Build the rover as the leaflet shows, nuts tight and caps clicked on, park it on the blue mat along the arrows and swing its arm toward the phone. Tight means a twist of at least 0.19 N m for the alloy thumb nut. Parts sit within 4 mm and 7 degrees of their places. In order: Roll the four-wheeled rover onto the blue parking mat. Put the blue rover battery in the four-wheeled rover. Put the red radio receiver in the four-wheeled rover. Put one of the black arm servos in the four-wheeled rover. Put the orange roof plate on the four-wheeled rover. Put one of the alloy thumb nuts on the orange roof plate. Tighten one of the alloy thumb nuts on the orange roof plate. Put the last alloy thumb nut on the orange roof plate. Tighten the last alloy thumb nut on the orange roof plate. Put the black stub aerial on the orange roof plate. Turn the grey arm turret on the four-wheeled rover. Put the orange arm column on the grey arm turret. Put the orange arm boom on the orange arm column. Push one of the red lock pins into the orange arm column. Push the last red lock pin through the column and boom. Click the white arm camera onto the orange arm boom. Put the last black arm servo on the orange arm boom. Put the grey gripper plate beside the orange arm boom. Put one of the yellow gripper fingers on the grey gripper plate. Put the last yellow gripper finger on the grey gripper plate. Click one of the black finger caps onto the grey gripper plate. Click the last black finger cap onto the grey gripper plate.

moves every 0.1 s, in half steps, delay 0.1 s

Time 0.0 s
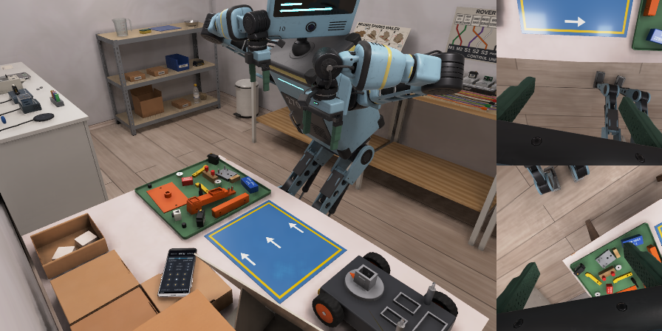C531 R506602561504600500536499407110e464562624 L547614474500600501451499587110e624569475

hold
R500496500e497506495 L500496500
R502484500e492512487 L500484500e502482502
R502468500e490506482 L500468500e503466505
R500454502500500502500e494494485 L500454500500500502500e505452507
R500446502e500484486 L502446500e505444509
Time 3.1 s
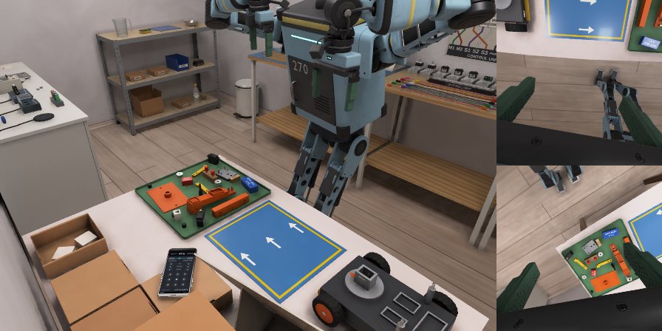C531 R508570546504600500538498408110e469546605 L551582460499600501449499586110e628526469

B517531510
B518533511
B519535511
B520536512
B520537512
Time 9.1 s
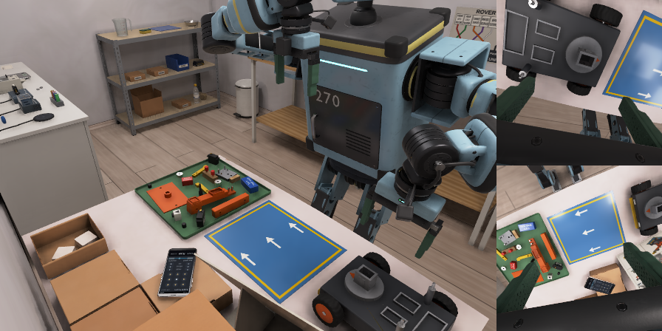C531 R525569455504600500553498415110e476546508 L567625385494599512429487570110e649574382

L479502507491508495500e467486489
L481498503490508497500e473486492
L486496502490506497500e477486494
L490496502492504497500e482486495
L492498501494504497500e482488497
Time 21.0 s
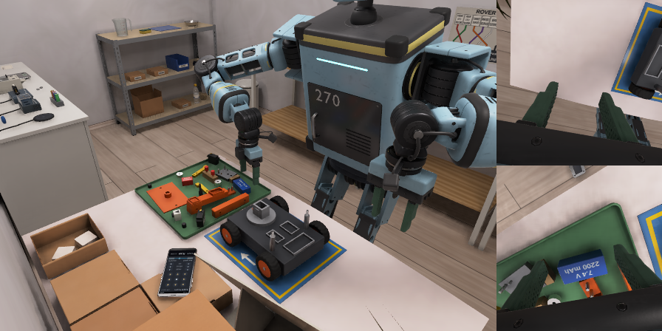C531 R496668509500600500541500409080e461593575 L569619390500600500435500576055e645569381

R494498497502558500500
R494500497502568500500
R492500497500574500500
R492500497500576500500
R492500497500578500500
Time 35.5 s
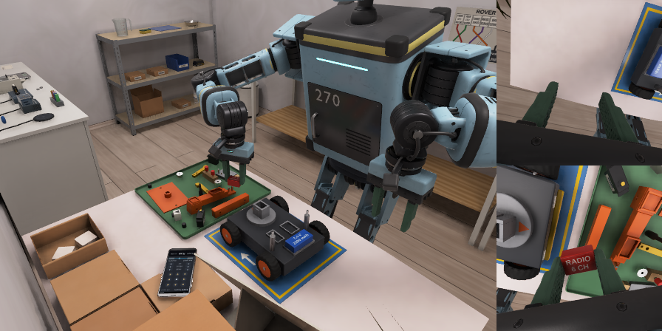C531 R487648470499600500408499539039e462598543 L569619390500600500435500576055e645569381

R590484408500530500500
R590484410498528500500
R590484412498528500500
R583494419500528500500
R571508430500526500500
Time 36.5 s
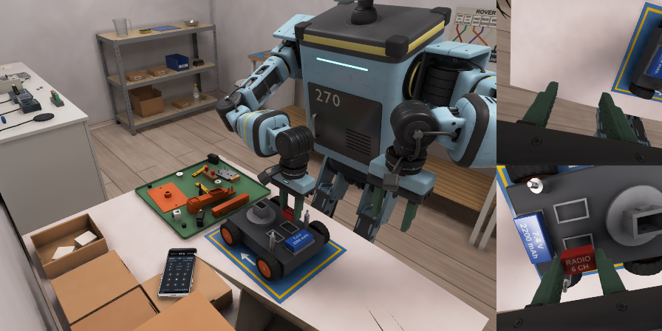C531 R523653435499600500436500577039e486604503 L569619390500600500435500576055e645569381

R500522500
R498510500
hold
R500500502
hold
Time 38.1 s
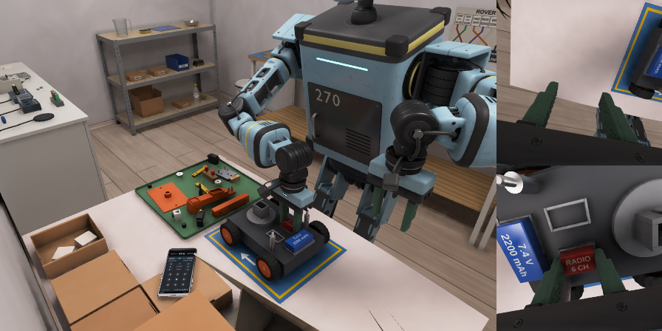C531 R523662435499600500437499578039e488608504 L569619390500600500435500576055e645569381

hold
hold
hold
hold
R500480500
R500460500500498500500
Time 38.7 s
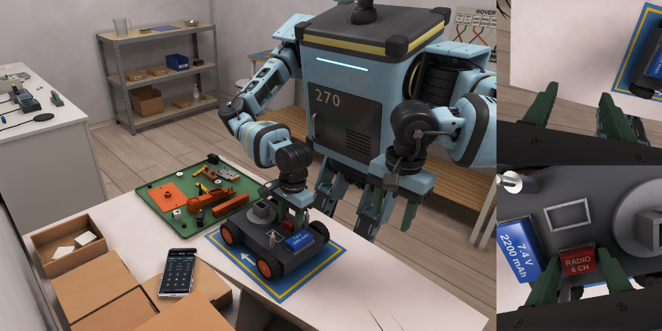C531 R523661436499600500437499578049e487607504 L569619390500600500435500576055e645569381

R498448500500494500500
R491448505502488498487
R468458513500482500500
R440474525500476500500
R412488535500472500500
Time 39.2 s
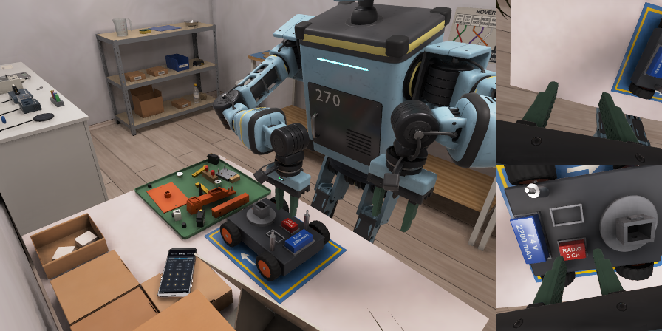C531 R518649437499600500429499570036e484602504 L569619390500600500435500576055e645569381

R393494543500468500500
R386498546500468500500
R384500547502468500500
R384500547502466500500
R384500547500466500500
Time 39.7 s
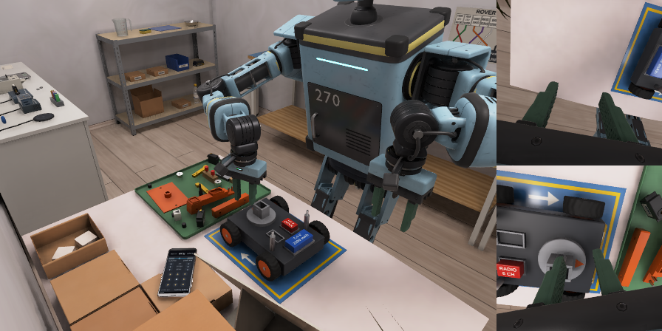C531 R489648449499600501412499547036e469597521 L569619390500600500435500576055e645569381

R386502546500466500500
R388506544500466500500
R406518536500468502500
R431534528500470502500
R463554515500476500500
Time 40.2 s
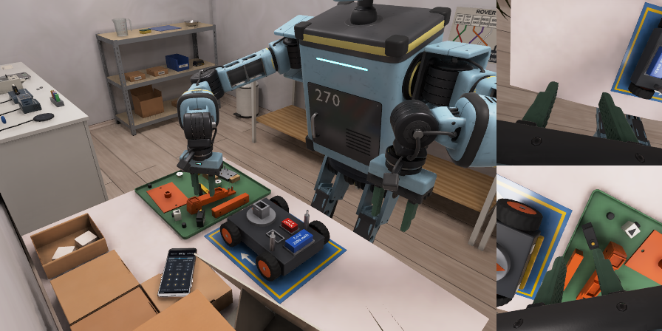C531 R461651460499600500402499517036e462593536 L569619390500600500435500576055e645569381

R485566506500482500500
R498562500500488500500
R500546500
R502526500
hold
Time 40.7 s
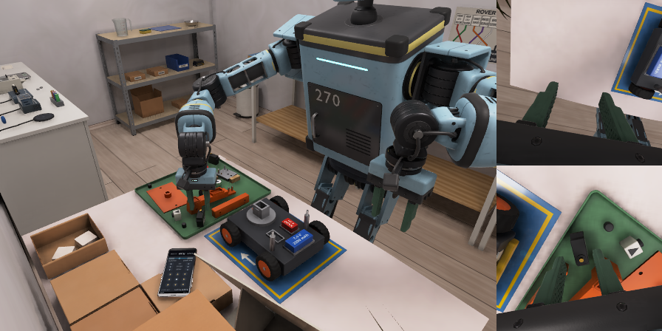C531 R457665462500600501400499505036e464599537 L569619390500600500435500576055e645569381

hold
R500518498500502502500
R498538500
R498546500500502500500
R498540500
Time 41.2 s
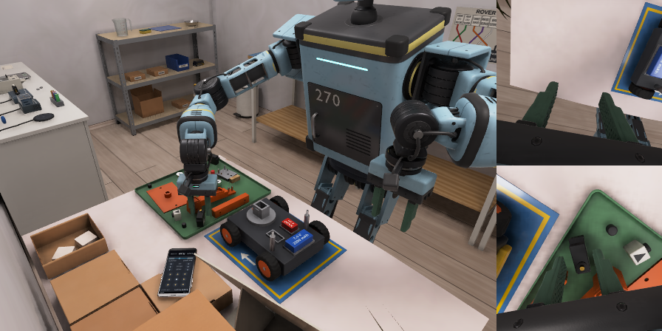C531 R457672461499600500400499507036e465602536 L569619390500600500435500576055e645569381

R500524500
R500508500
hold
R500500500500500500464
hold
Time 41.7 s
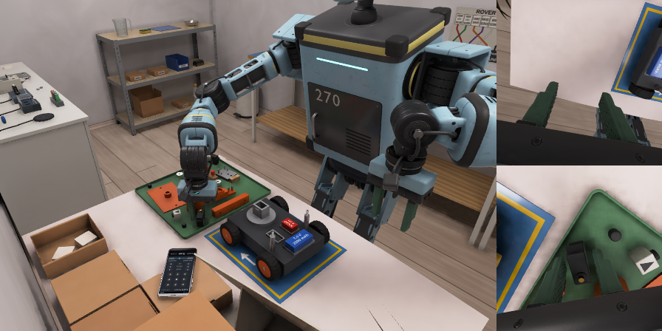C531 R457675461499600500400499507035e466603536 L569619390500600500435500576055e645569381

hold
hold
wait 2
R500480500
R500456500500498500500
R500432498500490500500
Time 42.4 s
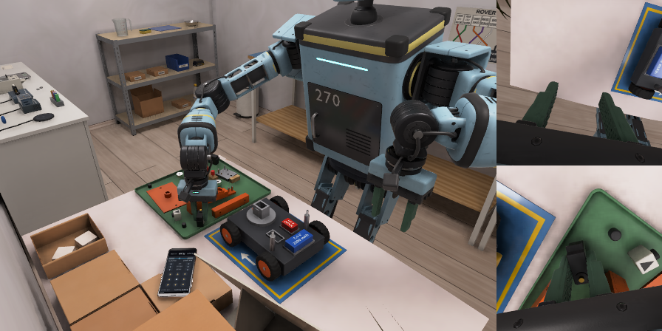C531 R457672461499600500400499507019e465601536 L569619390500600500435500576055e645569381

R506424499500484500500
R525428483500478500500
R551442467502472498500
R580458449502468498500
R599472436500468500500
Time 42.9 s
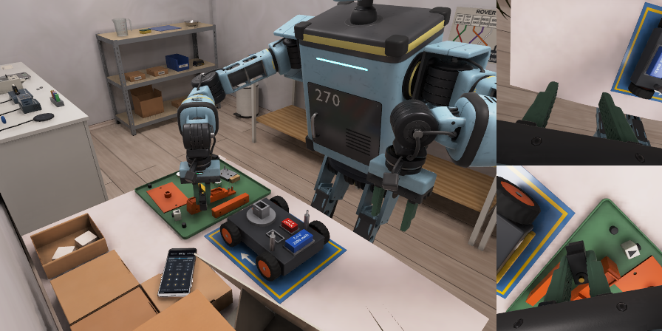C531 R463656458499600500400499490019e463595534 L569619391500600500435500576055e645569381

R607480431500468500500
R607482431500468500500
R609484433500466500500
R607484433500468500500
R601486436500470500500
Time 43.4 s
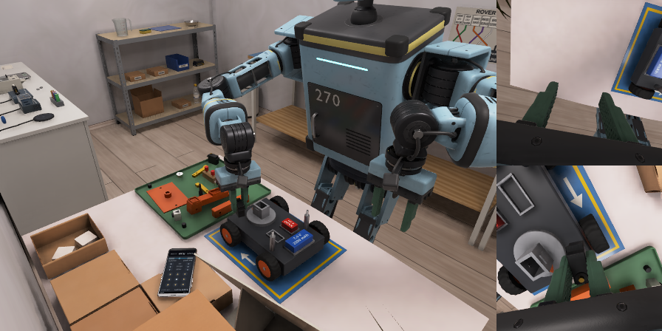C531 R494650438499600500410499457019e475593510 L569619390500600500435500576055e645569381

R591492443500470498500
R569506458500476498500
R542518474498482500500
R518532489498488500500
R505538497500492500500
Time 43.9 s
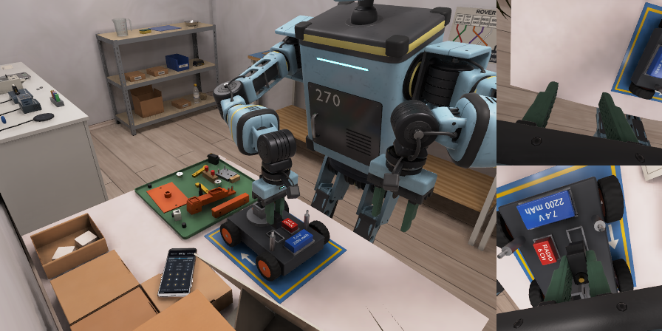C531 R512651427499600500421499438019e485594498 L569619390500600500435500576055e645569381

R500532500500496500500
R500520500
hold
R500502500
hold
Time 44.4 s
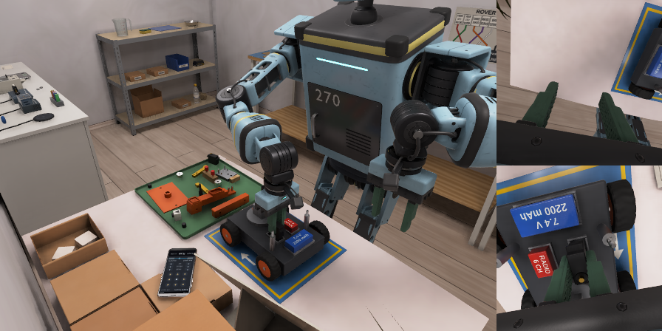C531 R513657427499600500423499436019e486596498 L569619390500600500435500576055e645569381

R500500500
hold
R498502500
R498504500498500502500
R498508500
R500510500
R500514498
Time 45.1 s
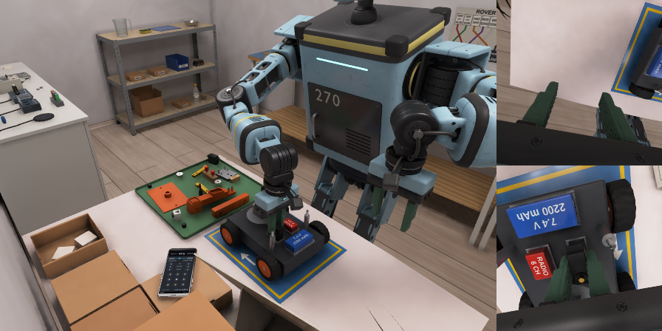C531 R512658427498600499423498436019e486597499 L569619390500600500435500576055e645569381

R500514498
R500508500
hold
hold
R500502500500500500510
hold
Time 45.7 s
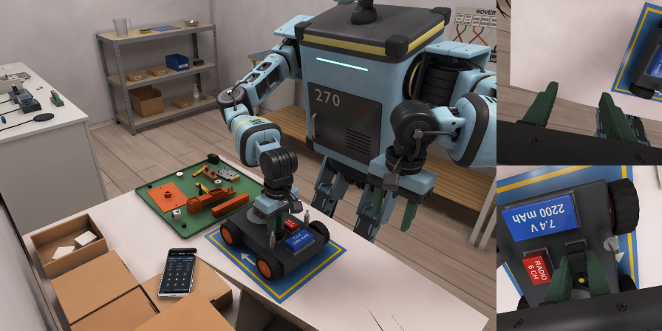C531 R512660427498600499423498437019e487598499 L569619390500600500435500576055e645569381

hold
hold
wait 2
R500478500
R500456500
R500436500
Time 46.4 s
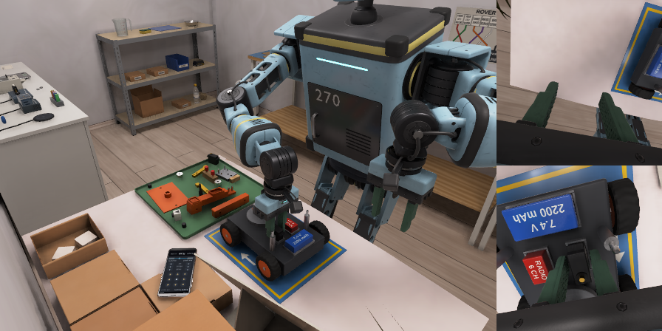C531 R512657427498600499423498437029e486595499 L569619390500600500435500576055e645569381

R495430503500500500511
R480438515
R459460532502502500500
R435488553
R415510570500502498500
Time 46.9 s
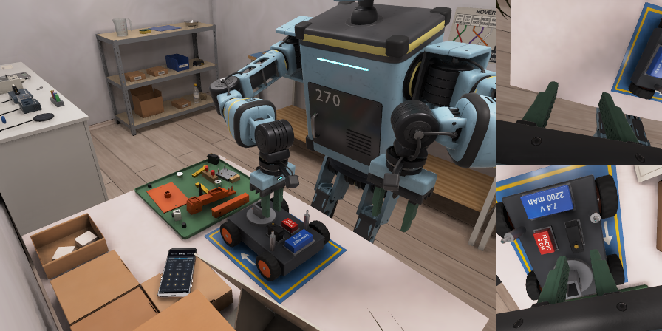C531 R506643431498600499422498437029e477589505 L569619390500600500435500576055e645569381

R406522577500502498500
R403524579500504500500
R403526579
R403526579
R403526579502502500500
